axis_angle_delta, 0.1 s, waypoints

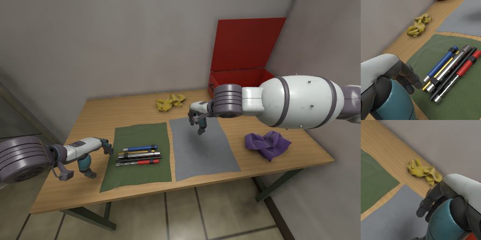R 608 -180 951, 1 0 -100, 99 16 1, 41, tips 21 27 153, 30 89 154, 6 89 154. L 542 240 900, 0 -1 -100, -89 45 0, 81, tips 22 -10 153, 29 -112 155, 6 -111 155. Base. Head -12 45. Camera 206 -17 1420, 69 -15 -71, -21 -98 0

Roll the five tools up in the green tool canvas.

right position: -2.3 3.7 -0.7; rotation: 0.00 0.04 -1.00 2.1; gripper: 3.6; thumb: 0.0 0.4 0.0; index: 0.0 -0.3 0.0; middle: 0.0 -0.1 0.0
left position: -0.8 -0.4 -0.3; rotation: 0.71 0.71 -0.06 0.2; gripper: 5.1; thumb: 0.0 -1.5 0.0; index: 0.0 1.6 0.0; middle: 0.0 1.8 0.0
base: 0.0 0.0 0.0
